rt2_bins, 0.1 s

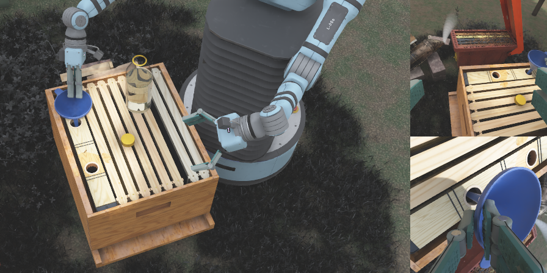R 415 -471 513, 49 21 -85, 79 30 53, 9. L 583 -31 727, 36 -78 -51, -83 -52 20, 120. Camera 1359 176 1909, -57 -12 -82, -37 92 12

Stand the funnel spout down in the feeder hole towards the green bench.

0 128 128 120 128 128 128 254 128 128 128 128 128 128 0
